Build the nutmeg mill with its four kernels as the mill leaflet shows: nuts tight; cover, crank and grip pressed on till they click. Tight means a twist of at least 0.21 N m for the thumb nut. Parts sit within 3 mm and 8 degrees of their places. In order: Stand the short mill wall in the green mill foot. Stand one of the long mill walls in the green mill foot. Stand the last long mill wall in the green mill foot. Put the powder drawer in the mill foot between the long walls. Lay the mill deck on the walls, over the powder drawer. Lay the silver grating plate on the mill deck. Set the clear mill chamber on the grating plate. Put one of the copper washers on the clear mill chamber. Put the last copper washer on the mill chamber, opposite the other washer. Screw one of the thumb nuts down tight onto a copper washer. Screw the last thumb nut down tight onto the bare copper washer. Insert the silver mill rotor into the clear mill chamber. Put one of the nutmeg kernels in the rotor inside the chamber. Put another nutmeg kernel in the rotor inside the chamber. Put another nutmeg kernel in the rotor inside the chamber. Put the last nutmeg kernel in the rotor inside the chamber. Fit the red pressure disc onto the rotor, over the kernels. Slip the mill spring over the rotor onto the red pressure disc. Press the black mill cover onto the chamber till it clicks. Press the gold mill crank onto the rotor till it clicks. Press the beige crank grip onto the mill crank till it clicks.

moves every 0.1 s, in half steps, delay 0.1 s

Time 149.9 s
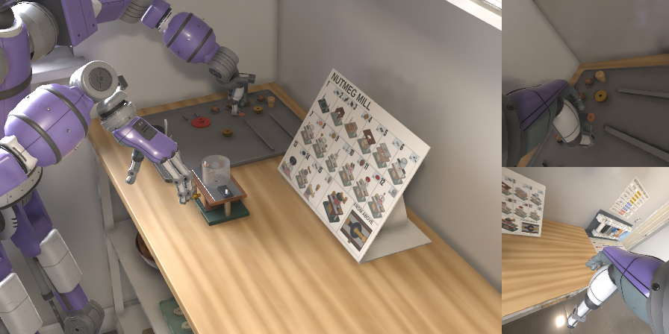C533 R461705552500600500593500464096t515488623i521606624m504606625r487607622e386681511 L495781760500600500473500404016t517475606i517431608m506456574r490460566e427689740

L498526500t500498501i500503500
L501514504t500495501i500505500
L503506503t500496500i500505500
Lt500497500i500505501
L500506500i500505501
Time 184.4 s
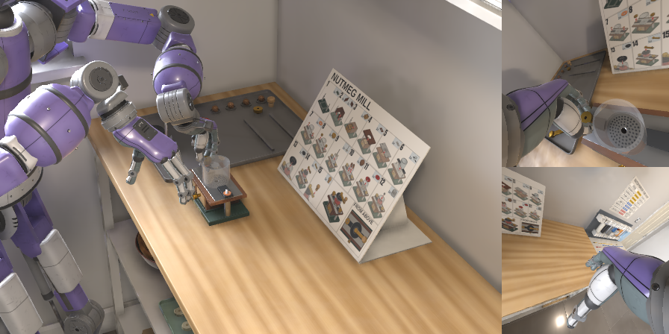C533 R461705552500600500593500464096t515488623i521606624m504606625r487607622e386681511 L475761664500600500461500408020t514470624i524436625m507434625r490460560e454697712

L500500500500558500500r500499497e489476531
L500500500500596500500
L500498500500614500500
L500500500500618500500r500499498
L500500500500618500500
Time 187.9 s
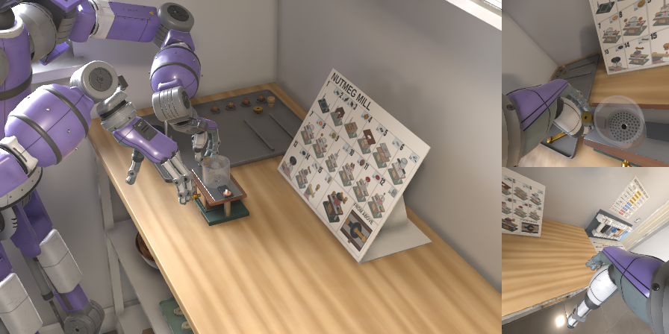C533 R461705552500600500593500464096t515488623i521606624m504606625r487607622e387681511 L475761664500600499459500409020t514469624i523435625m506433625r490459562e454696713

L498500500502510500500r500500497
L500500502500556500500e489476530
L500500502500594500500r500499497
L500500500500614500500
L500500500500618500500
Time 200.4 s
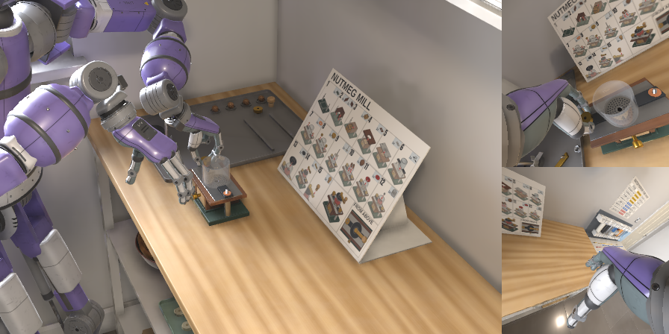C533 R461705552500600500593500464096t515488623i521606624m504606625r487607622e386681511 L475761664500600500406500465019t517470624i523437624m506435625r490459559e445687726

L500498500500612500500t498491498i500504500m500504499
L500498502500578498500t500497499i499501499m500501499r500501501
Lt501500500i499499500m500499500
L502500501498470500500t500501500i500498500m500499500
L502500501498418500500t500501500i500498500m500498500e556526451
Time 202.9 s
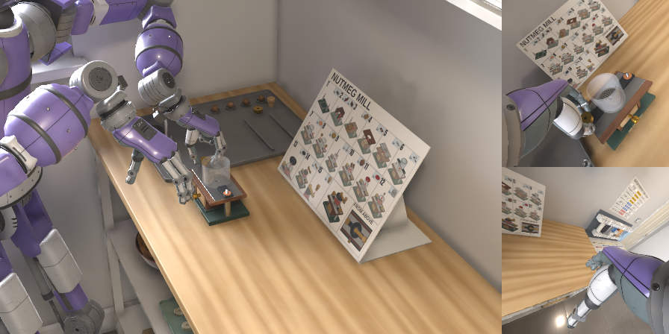C533 R461705552500600500593500464096t515488623i521606624m504606625r487607622e387681511 L475761664500600499404500472025t516473625i524434625m506432625r490459557e444686728

L500500500500386500500i500503501
L498500500502394500500t499499500e547536425
L498500499502412501500t500497500i500499500m500501500
L500500498502436501500t500492498i499502499m500504499r500500499
L498500500502474501500t501487496i499505498m500506498r500500497
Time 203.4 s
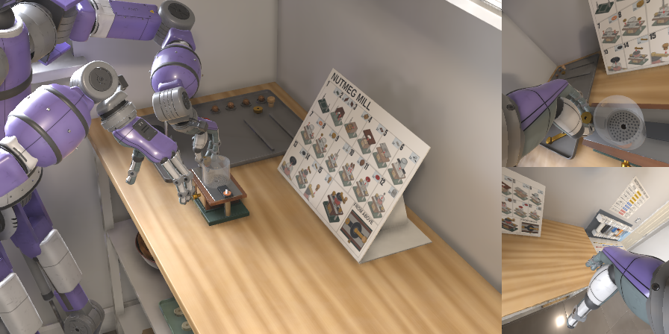C533 R461705552500600500593500464096t515488623i521606624m504606625r487607622e387681511 L475761664500600499455499411024t515472624i524434626m506432625r490460566e454694714

L498500500502510500500t501486496i499507498m500506498
L500500502500556500500m500506498r500500497
L500500502500596500500i499507498r500500497
L500500502500614500500t501489497m500504499e456456573
L500500502500614500500t501487496r500500497
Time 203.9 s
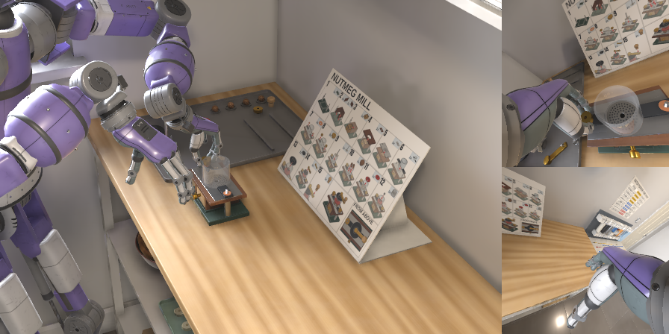C533 R461705552500600500593500464096t515488623i521606624m504606625r487607622e387681511 L475761664500600500422500438020t515470624i524435625m506434624r490460561e451692718

L502500500500616500500
L502498500500612498500t501490497i499505499
L502498500498580499500t500496500i500501500m500501500r500500501
Lt500501500i500499500m500499500
L502500500498470500500i500499500m500498500
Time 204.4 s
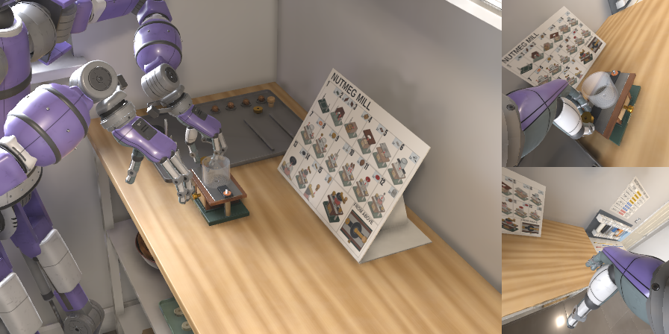C533 R461705552500600500593500464096t515488623i521606624m504606625r487607622e386681511 L475761664500600500402500521023t516472625i524435625m506434625r490460560e435681736

L502500500500416500500t500501500i500498500m500497500r500500501e558528451
L501500498500392498500i500498500m500499500
L501500498500388498500t500497500i500502500m500502501r500500506
L498502500500386500500t500495500i500504500m500504501e560542417
L498500500502392501500t500499500i500504500m500504500
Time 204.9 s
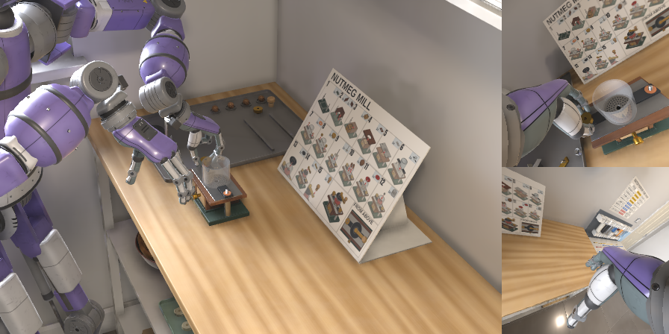C533 R461705552500600500593500464096t515488623i521606624m504606625r487607622e387681511 L475761664500600499418499443024t515473625i524434625m506433625r490460564e447688724

L500498498502412501500t501496499i500501500m500501499
L500500498502436501500t501491497i499502499m500503498r500500498
L498500500502474500500t501486496i499505498m500506497r500500497
L498500500502510500500t501489497r500500497
L499500502500558500500t501493498i499504499m500505498r500500497e489478530
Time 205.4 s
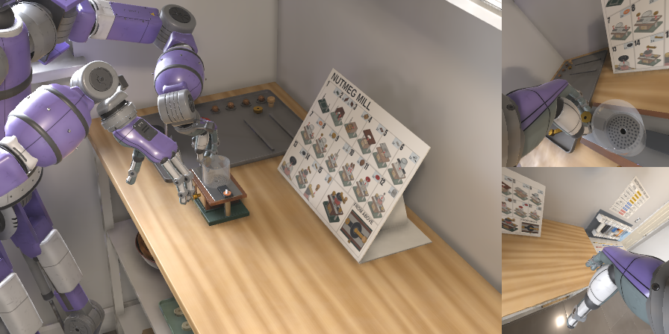C533 R461705552500600500593500464096t515488623i521606624m504606625r487607622e386681511 L475761664501600500460500409020t515469624i524436625m507434625r490460563e454695712

L500500502500596500500t500491498m499506498r500500497
L500498500500614500500t499490497i499505498r500500497
L500498500500616500500t499488496r500500497
L500500500500618500500r500499497
L500498500500612498500t499487496i500505499m500506498
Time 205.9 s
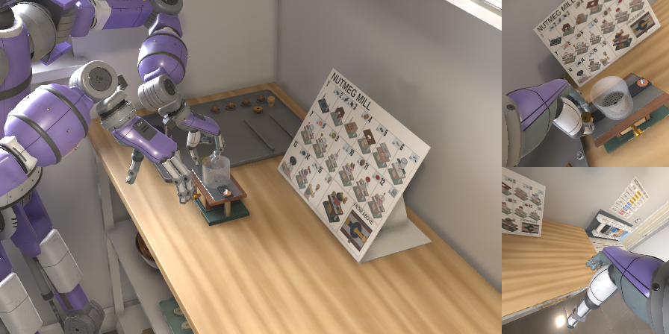C533 R461705552500600500593500464096t515488623i521606624m504606625r487607622e387681511 L475761664499600501401499486019t516470624i523437624m505435625r490459558e442685731

L500496502500570498500t499487497r500499498
L502496501498528499500
hold
L502498500r500498499
L502498500500502498500t499490497i499503499m500504498r500499500
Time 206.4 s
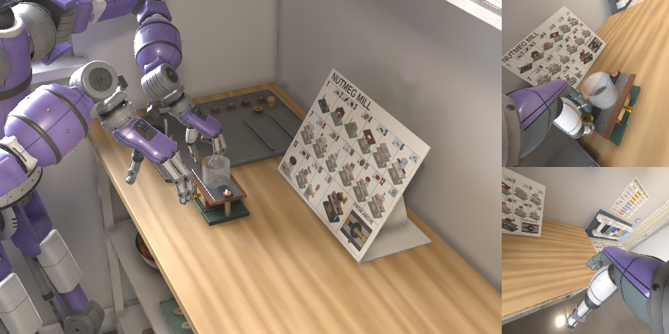C533 R461705552500600500593500464096t515488623i521606624m504606625r487607622e387681511 L474761664500600500401500517019t516470624i524437625m506435625r490458556e435681736

L502498500500508498500t500497499i500501499m500501499
Lt500501500i500499500m500499500r500501501
L502500501500464500500t500501500i500499500m500499500r500501500e527508477
L502500501500416502500t500501500i500498500m500498500
L502500500500394500500t500502500i500497500m500497500
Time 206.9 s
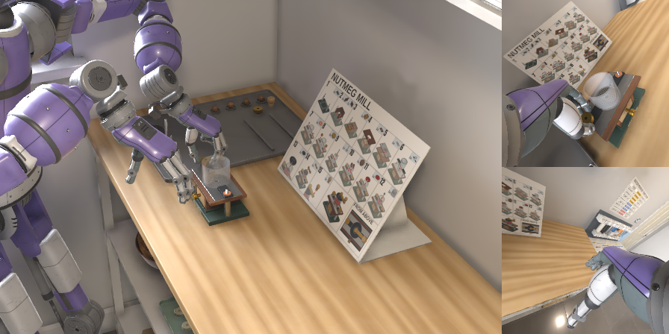C533 R461705552500600500593500464096t515488623i521606624m504606625r487607622e386681511 L475761665500600500400500501023t516473624i524436625m506434625r490458556e437682735

L500502498502390500500t500499500i500498501m501502501r500502510
L500500498502390500500i500498501m501504501e562540417
L498500499502394501500t499499500i500498501m501505500
L498500499502414501500t500495499i500502500m500501499
L498502499500438502500t501490498i499505499m499504498r500499498
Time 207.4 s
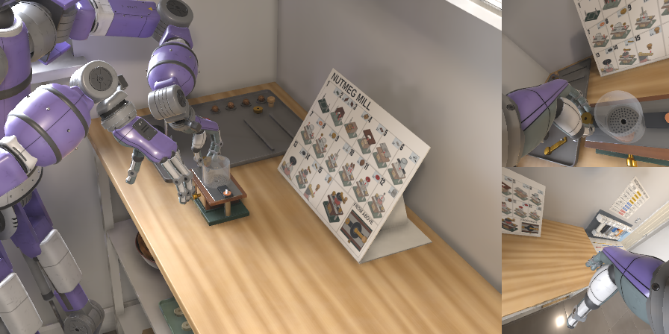C533 R461705552500600500593500464096t515488623i521606624m504606625r487607622e386681511 L475761664500600500450500414024t515472624i524433626m507434626r490460566e454694714

L498500499500472500500t501485496i499507498m499506497r500500497
L500500500502510500500t502486496m500507497r500500497
L500500502502558500500t502489497r500500497e490478527
L500500502500596500500t501492498m500505498r500500497
L502498500500612500500t501490497m500505498r500500497
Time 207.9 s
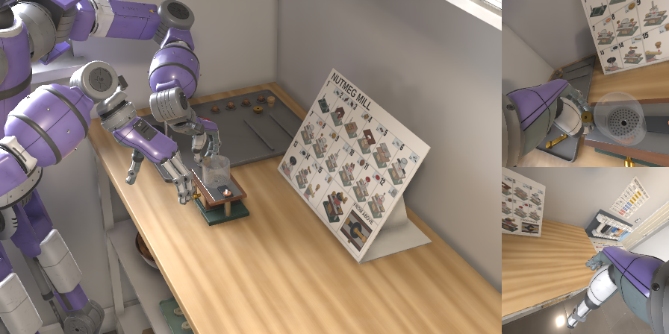C533 R461705552500600500593500464096t515488623i521606624m504606625r487607622e386681511 L475761664500600500437500423020t515470624i524435625m506435625r490460562e453693714

L502498500500616500500t501488497r500500497
L502500500500618500500t501486496i499506499m500506498r500499497
L501498498498612499500t501489497i500504499m500504499
L501498498498576499500t500496499i500501500m500501500r500500501
L501498498498532499500t500501500i500499500m500499500r500501502
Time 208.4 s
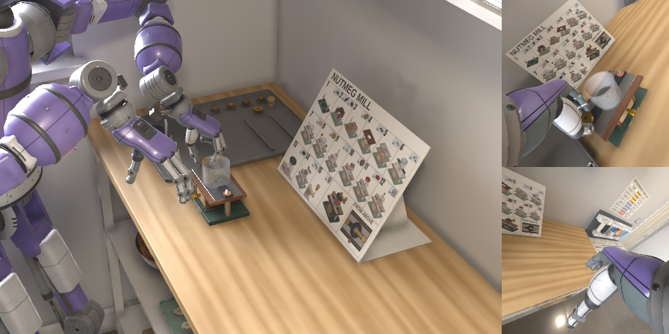C533 R461705552500600500593500464096t515488623i521606624m504606625r487607622e386681511 L474761665500600501402500517021t515471624i524435625m506435625r490459558e435681736

L501500498498470500500t500501500i500498500m500498500e521506485
L502500500498418500500t500501500i500497500m500498500
L502500500500394500500t501501500i500498500m500498500
L500500500502386500500t501499500i500502500m500503500r500500507e574542416
L498500500502386500500i500504500m500505500
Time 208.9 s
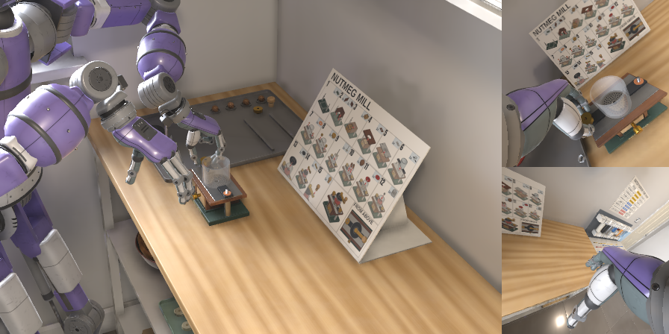C533 R461705552500600500593500464096t515488623i521606624m504606625r487607622e387681511 L475761664500600499412499452025t515473624i524433625m506433625r490460561e448688724

L500498498502392500500i500504500r500500505
L498500499502412501500t501497499i500499500m500501499
L498500499502436501500t501492498i500501499m500503498r500500498e520518462
L496502501500472502500t501487497i499504499m500507497r500500497
L498500500500508500500t501489498r500500497
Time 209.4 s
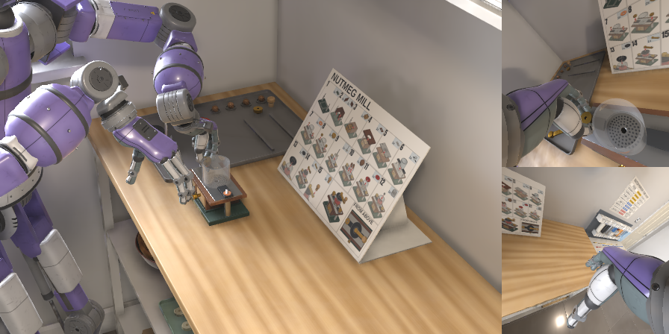C533 R461705552500600500593500464096t515488623i521606624m504606625r487607622e387681511 L475761664500600500461500408020t515470624i524436625m507434626r490460564e455694712

L498500500502556500500t500493499i499503500m499506498r500500497
L500500500502596500500t500492498i500503499m499507498r500500497
L500500500500612500500m500506498r500500497e456458573
L500500502500614500500t499491497i500504499r500500497
L500500500500614500500t499489497m500506498r500499497
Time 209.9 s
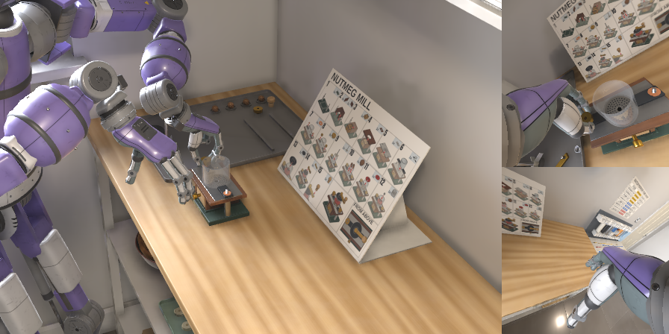C533 R461705552500600500593500464096t515488623i521606624m504606625r487607622e386681511 L475761664500600500406500466019t516470624i524437625m506435625r490460560e446687726

L500500500500610500500t499491497i499503499m500505498r500500498
L500500502498580499500t500497500i500501500m500502500r500500501
Lt500501500i500499500m500499500
L502500500498468500500t500501500i500498500m500498500r500500502
L502500500500416500500t500502500i500497500m500498500e558528453
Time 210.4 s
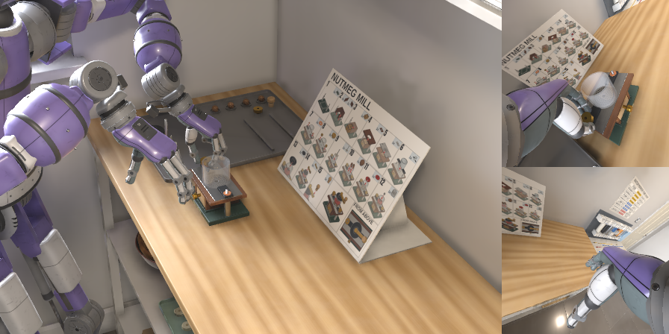C533 R461705552500600500593500464096t515488623i521606624m504606625r487607622e386681511 L475761664500600500401500510022t517472624i524435625m506433626r490460560e437682735

L502500500500394500500t500502500i500497500m500498500
L502500500500386500500t499497500i500502500m500501499r500500506
L500500500500386500500i500501500m500503499e560540417
L500500500502390500500t499491498i500503499m500505498r500500503
L500498500502412500500t501488497i499504499m500507498r500500497
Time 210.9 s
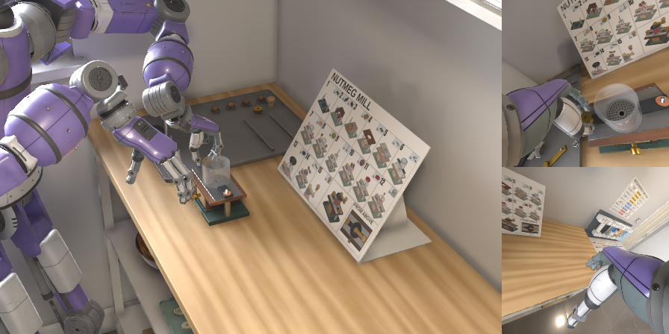C533 R461705552500600500593500464096t515488623i521606624m504606625r487607622e387681511 L475761664500600499431499428022t515471624i524435625m506433625r490460565e450690720

L498500499502438501500t502487496i499505499r500500497
L498500500502474501500i499505499m499508498r500500497
L500500500502510500500t502488497i499506499r500500497
L500500500500558500500t501488497e491478529
L500500500500596500500r500500497
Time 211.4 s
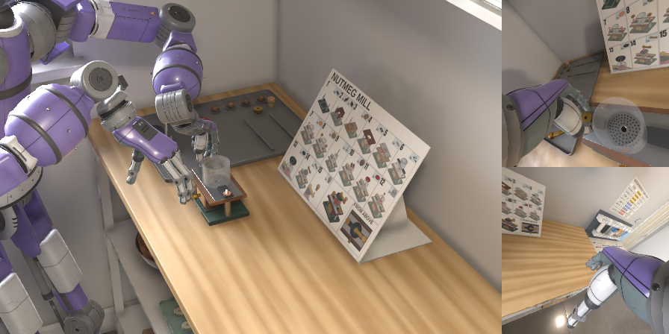C533 R461705552500600500593500464096t515488623i521606624m504606625r487607622e386681511 L475761664500600500452500412019t516470624i523436625m505434625r490460560e454695712

L500500500500612500500
L500500500500614500500t499488496r500499498
L500500500500614500500
L500498500498610500500
L500498500498570499500m501506498r500499499
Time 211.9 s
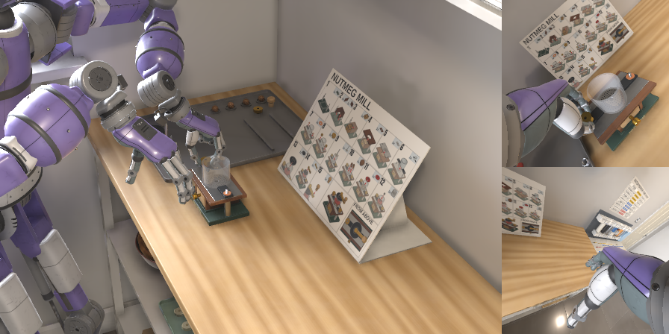C533 R461705552500600500593500464096t515488623i521606624m504606625r487607622e387681511 L475761664500600501400500497019t517470624i523436625m505435625r490459557e442685730

L502498500498524499500
hold
Lt498488496r499499499
Lt498490498i500503499m500505498r500499499
Lt500497499i500501499m500502499r501500500
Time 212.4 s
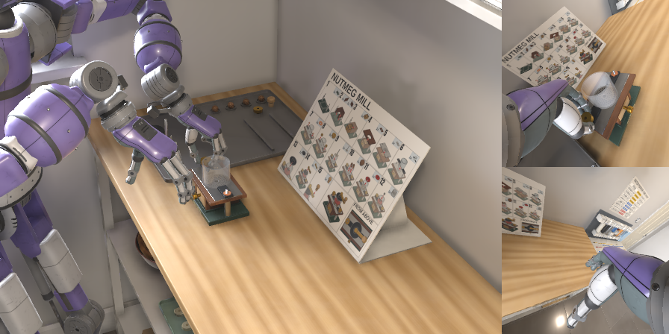C533 R461705552500600500593500464096t515488623i521606624m504606625r487607622e387681510 L475761664500600500402500517019t516470624i523437625m506435625r490457556e435681736

Lt501500500i500499500m500499500r501501501
Lt501501500i500498500m500498500r500501501
Lt500501500i500497501m500498500
Lt500501499i500497500m500497500
Lt500501499m500498500
hold
L500500500500492500500
L500502500500456500500e533512474
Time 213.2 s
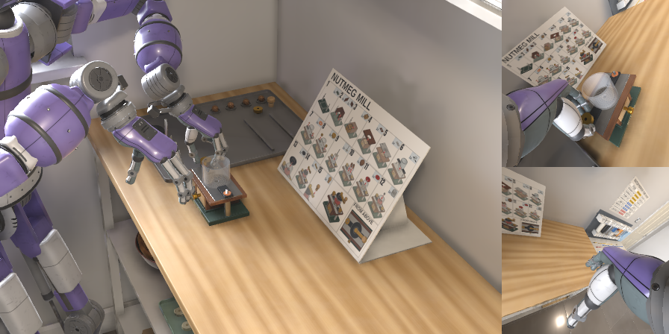C533 R461705552500600500593500464096t515488623i521606624m504606625r487607622e387681511 L475761664500600500401500516027t517474623i523433625m506431625r490458557e436682736

L500502500500418500500
L500500500500400500500t499501501i500499500r500501504
L500502498500396500500t498502501i500501501m500503500r500502509e567538422
L500500500502394500500i500503501m500505500
L500498500502398501500i500504500m500505500
